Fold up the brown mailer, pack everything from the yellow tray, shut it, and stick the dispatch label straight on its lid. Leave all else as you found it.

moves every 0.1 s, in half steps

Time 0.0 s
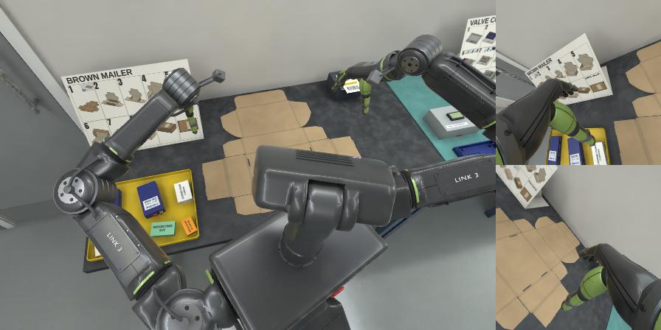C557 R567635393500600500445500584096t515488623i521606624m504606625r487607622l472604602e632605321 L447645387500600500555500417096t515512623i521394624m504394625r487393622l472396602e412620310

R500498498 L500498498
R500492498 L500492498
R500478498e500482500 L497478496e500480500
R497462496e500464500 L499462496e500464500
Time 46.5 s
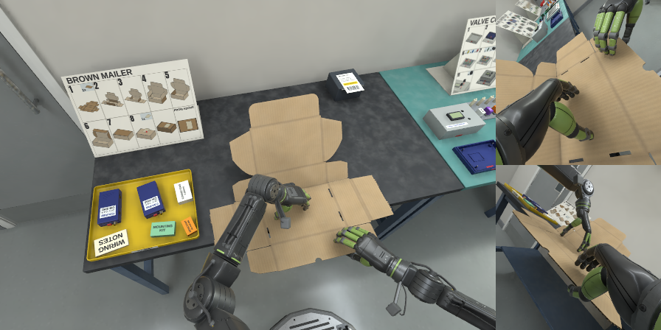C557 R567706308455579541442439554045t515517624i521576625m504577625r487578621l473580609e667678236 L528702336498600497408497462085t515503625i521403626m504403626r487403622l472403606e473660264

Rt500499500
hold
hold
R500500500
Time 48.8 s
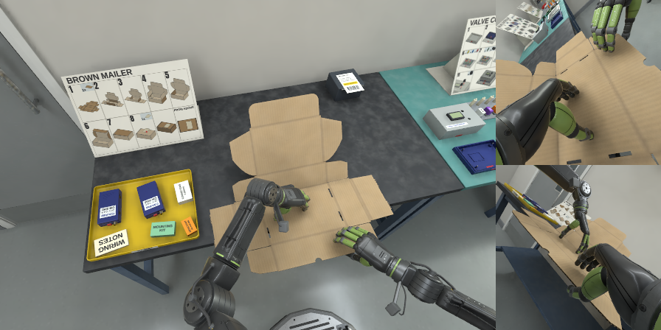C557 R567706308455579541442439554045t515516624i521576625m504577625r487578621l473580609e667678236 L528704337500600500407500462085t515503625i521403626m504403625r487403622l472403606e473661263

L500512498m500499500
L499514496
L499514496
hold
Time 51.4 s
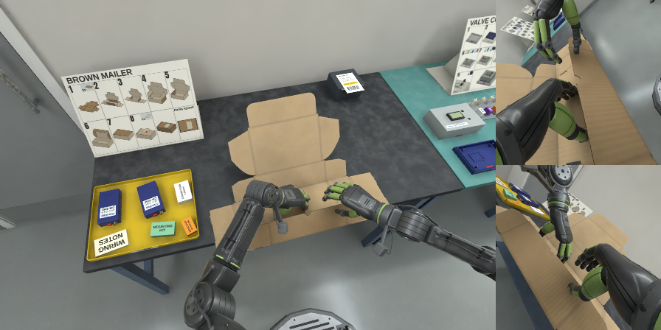C557 R560690336463587533435451558040t516521624i521576625m504577625r487578621l473580609e661670275 L528705337501600502408502462086t515504624i521403626m504402625r487403622l472403606e473662262

hold
Rt497502500 Lt500497501
Rt497501500
Rt497500500
Rt497499500
Rt497499500 Lt499497500m501501502
Rt497498500
Rt496497500
hold
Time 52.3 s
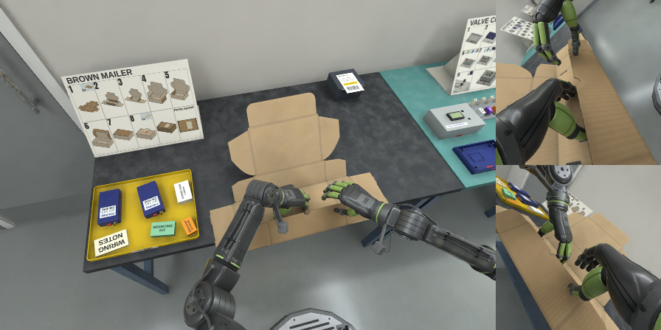C557 R560690337463587533435450558042t515520624i521576625m504577625r487578621l473580609e661670275 L528705337501600502408502462086t515503624i521403626m504402625r487403622l472403606e473662262

Rt497496500
Rt497496500 Lm501502501
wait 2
Rt498497500 Lt499497501
Re487522480
R500502500e471542462
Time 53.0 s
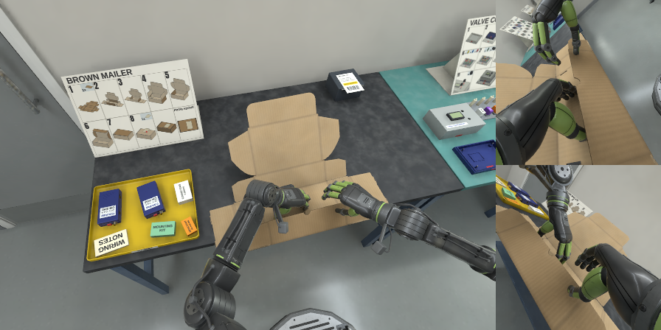C557 R560690337463587533435450558046t514516624i521576625m504577625r487578621l473580609e660672274 L528705337501600502408502462086t515504624i521403626m504403625r487403622l472403606e473662262

R500502498e465548457
R498502498e460546456
R498502498500498500500t499499500e454546457
Rt500499500e448544454 Lm501502502
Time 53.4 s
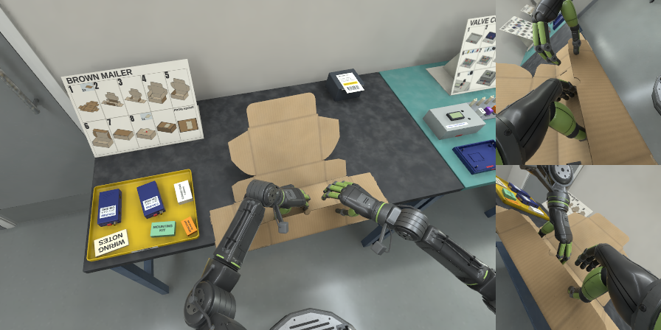C557 R560690337463587533435450558046t513515624i521576625m504577625r487578621l473580609e651681265 L528705337501600502408502462086t515504625i521403626m504403625r487403622l472403606e473662262

R498504498e442542455
R498502498t501500500e436538454
R500498490e444532456
R505486469e475518458 Lm501502501
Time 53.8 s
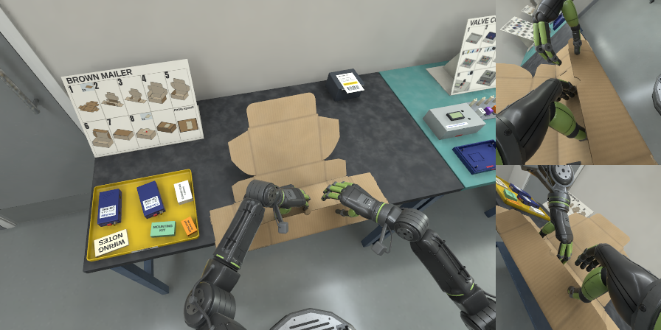C557 R560690336463587534435450558046t514515624i521576625m504577625r487578621l473580609e639689256 L528705337501600502408502462086t515503625i521403626m504403625r487403622l472403606e473662262

R510480450500500502500t501501501e501508459
R515484441t501501501e515504453 Lt499497500
R517494441
R515502443t501502500
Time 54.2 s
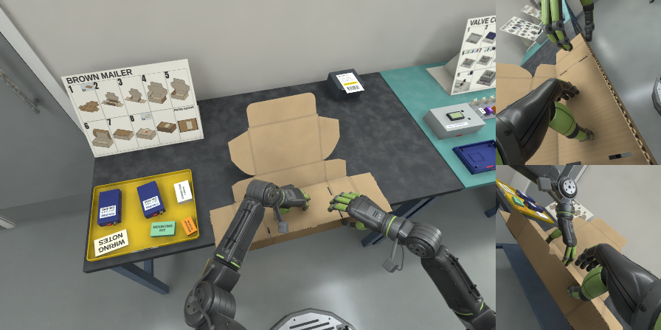C557 R563687325463586534435450557046t515516625i521576625m504577625r487578621l473580609e642691246 L528705337501600502408502462086t515504624i521403626m504403625r487403622l472403606e473662262

R522496452 Lt499496500
R543474469498496498500t500500499 Lm501503502
R566466483498488498500
R588488496498480498500
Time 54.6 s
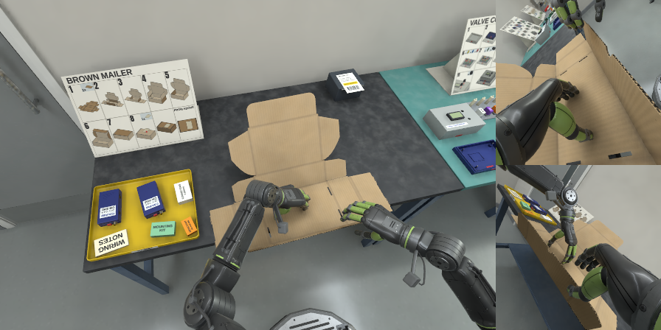C557 R571683317462587532433451555045t515517624i521576625m504577625r487578621l473580609e653687241 L528705337501600502408502462085t515503624i521403626m504402625r487403622l472403606e473662262

R606512503497476496500e638410502
R614520503497474496500e629394497
R612518504498474498500e598406490 Lt500497501
R608518504496474499500e558436484 Lm501503501
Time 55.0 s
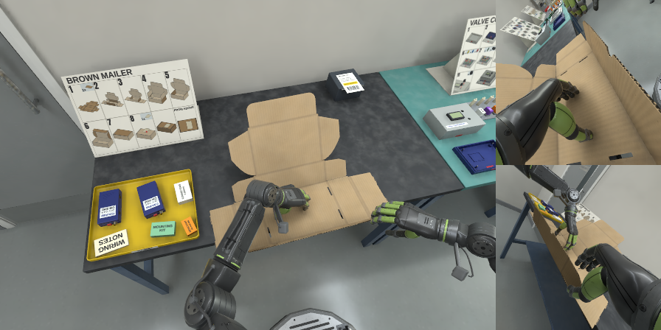C557 R594687317460589523422454542045t515516624i521576625m504577625r487578621l473580609e679667240 L529705337502600502408502462085t514503624i521403626m504404626r487403622l472403606e473662262

R606516503495472497500e530462485
R605518499497472496500e516478489 Lm501502501
R589514500498476498500 Lt501498501
R546508498498486500500
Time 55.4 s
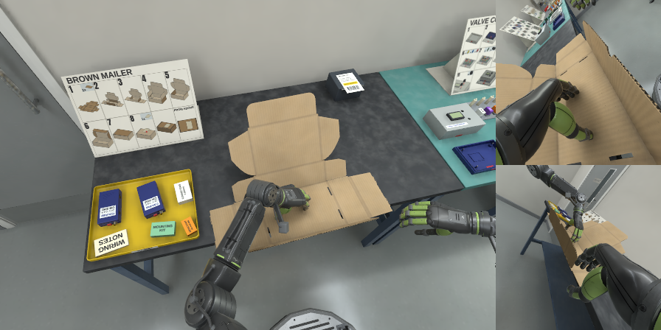C557 R616690318458590514415456528045t515516624i521576625m504577625r487578621l473580609e684661238 L529705337501600502408502462084t514503625i521403626m504404625r487403622l472403606e473662262

hold
Lt501498500
hold
Lm502501501
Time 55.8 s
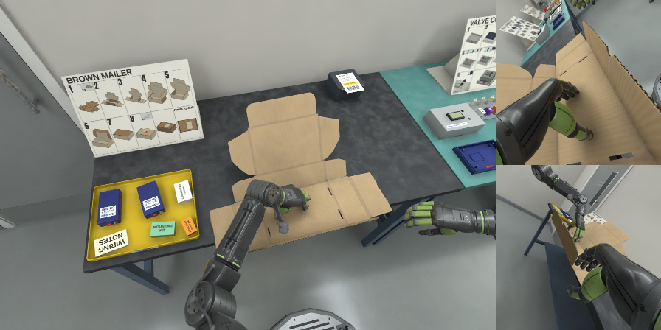C557 R618691318458590513414456526045t515516624i521576625m504577625r487578621l473580609e684661238 L529705337501600502408502462084t514502625i521403626m504403625r487403622l472403606e473662262

hold
R498498498 Lt501499500
R497498496
Lt501499500
hold
Lm501501502
hold
Rt509505501i500508500m500503501
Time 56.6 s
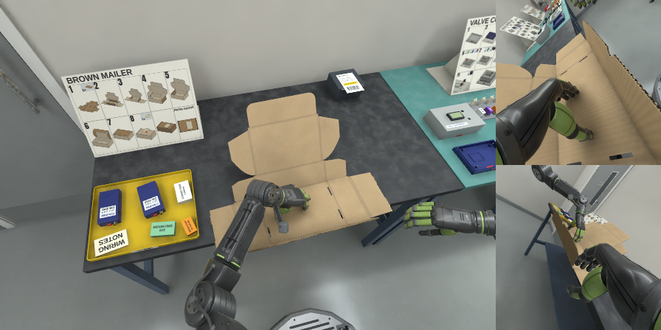C557 R618691317458590513414456526045t515516624i521576625m504577625r487578621l473580609e684661238 L529705337501600502408502462084t515503624i521403626m504403625r487403622l472403606e473662262

Rt535522496i501524498m500517502r500509501l499502500 Lt501500501
Rt551544482i504547487m500539499r498527500l496509499
Rt541560465i505549479m500557487r497545492l491526491
Rt507565455i504535479m500554477r496549481l490534482 Lt502500500
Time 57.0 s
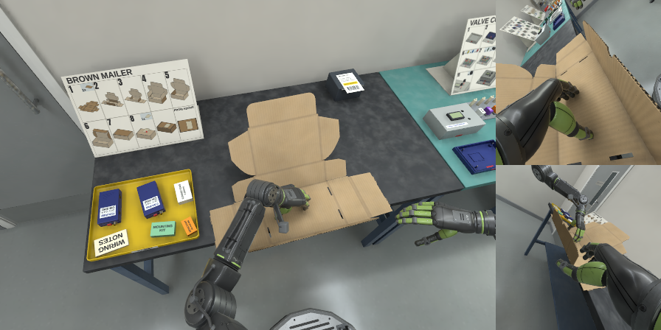C557 R618691317458590513414456526048t569558607i525623614m504618625r486607621l468592607e684661238 L529705337501600502408502462084t515502625i521403626m504404626r487403622l472403606e473662262

Rt487546466i502515488m500533479l492528481 Lm500500501
Rt490519486i501509492m500509492l497512491 Lt502501499
Rt494504499i501502498m501495504r499507493l499505496
Rt496494509i501493507m501460520r501486509l500496503
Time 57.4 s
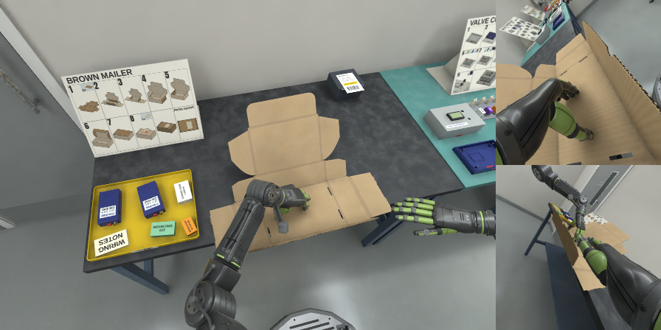C557 R618691317458590513414456526029t561600577i527641600m504647608r483639603l461619590e684661238 L529705337501600502407502462085t515503624i521403626m504404625r487403622l472403606e473662262

Rt489488514i502478517m501410505r504432515l505464515 Lm501500501
Rt481482515i502474518m501403459r507401482l513427499
Rt477484509m501439442r506423447l515428465 Lm501499501
Rt486490504i500490505r503470444l505460453
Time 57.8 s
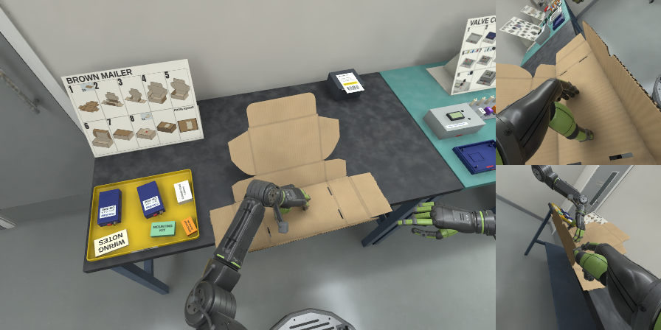C557 R618691317458590513414456526000t539584594i529615619m505540581r490540588l472545588e684661238 L529705337501600502407502462085t515503624i521403626m504404625r487403622l472403606e473662262

Rt493495501i500495502m500499487l505493469
Rt499497501m500500494r500501491l504501491
R498500500m500501495l501501495
R497528509500498500500t500499500r500500499
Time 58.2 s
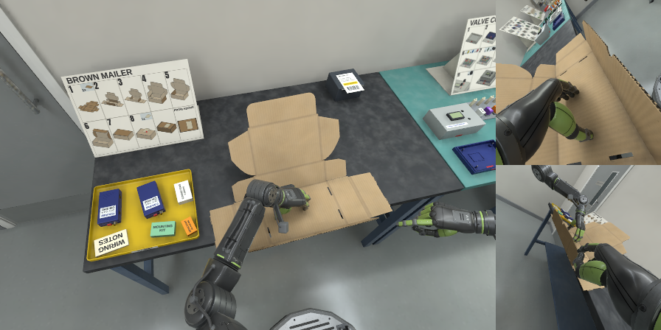C557 R618691317458590513414456526000t533578595i529610621m506539565r490538559l478537557e684661238 L529705337501600502407502462085t515503624i521403626m504403625r487403622l472403606e473662262

R494562515500494500500l500500498
R477574510
R458566501
R447540501500498498500
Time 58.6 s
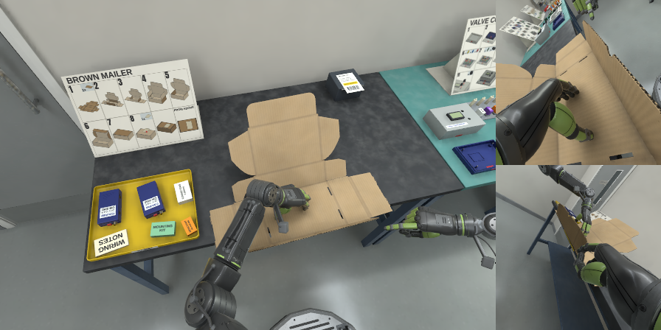C557 R615703320457590511413456524000t533578595i529610621m506540564r490538559l478537555e678668241 L529705337501600502407502462085t515503624i521403626m504404625r487403622l472403606e473662262

R445512509 Lt501501501
R458492527502494500500
R477482544502490500500
R484478553500486498500 Lt501503500i500499500
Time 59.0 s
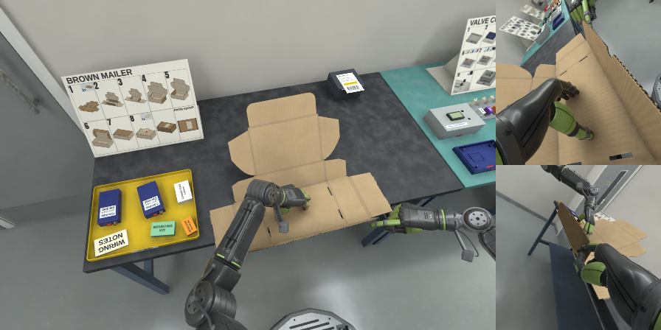C557 R605705325458590510412456520000t533578595i529610621m506540564r490538559l478537555e674671249 L529705337501600502408502462085t515503625i521403626m504404625r487403622l472403606e473662262

R479480554499482494500 Lt500497500i500502500m500501500
R472482553499480492500 Lt500490501i500506501m500503501
R468482552498478490500i499501500 Lt500481501i500510501m500505501
R459488547501476492500i499502499 Lt501480501i500509501
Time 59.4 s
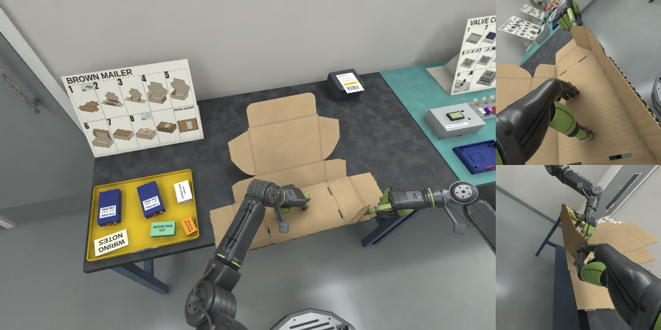C557 R601702336461592503408461507000t533578595i530608622m506540564r490538559l478537555e667670267 L529705337501600502408501462082t515501625i521406626m503403625r487403622l472403606e473662262

R452496540501474494500 Lt501484501i500507501
R449502533501474494500i499502499 Lt501490500i500504500m501504500
R446502527501474494500i499502499 Lt501495500i500502500m501503500
R442504520501472496500 Lt501498500i500501500m500502500
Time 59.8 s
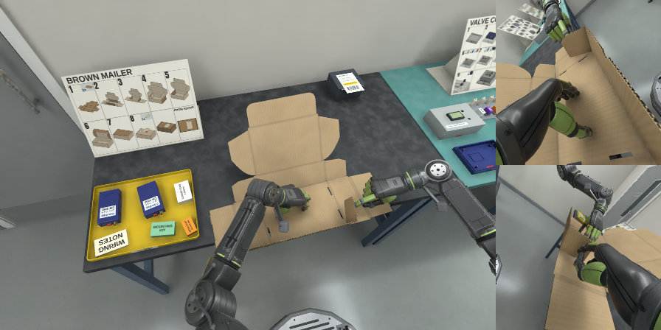C557 R591703344465594496407465489000t533578595i529609621m506540564r490538559l478537555e654669283 L529705337500600501407501462077t515498625i521408626m504404625r487403622l472403606e473662263

R441506510500472498500 L495520493t500499500i500499500m500501501
R440506496500474500500 Lt501500500i500498500
R445504485500476500500i500501500 Lt500502500m500500501
R451506472502478500500 Li500498500
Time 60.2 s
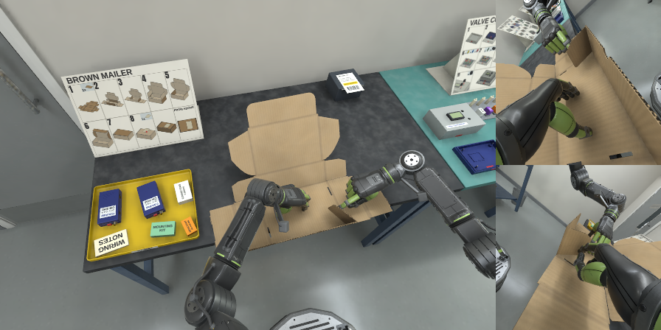C557 R579704344467594489411465471000t533578595i528610621m506540564r490538559l478537555e642667291 L529705337500600501407501462077t515498625i521407626m504404625r487403622l472403606e473662263

R459506462502484500500i500501500 Lt500503500i500498500
R474506468500492500500i500501500 Li500498500
R490502486 Lt500504499
Ri501501500
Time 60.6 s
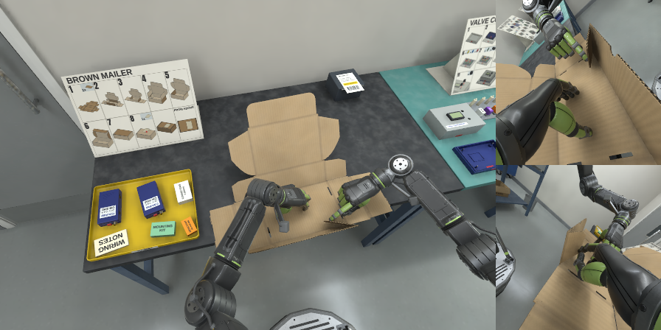C557 R573706338468594487413466464000t533578595i528610621m506540564r490538559l478537555e640669291 L529705337500600501407501462079t515498625i521404626m504404625r487403622l472403606e473662263

L495520493
hold
Ri501501499
hold
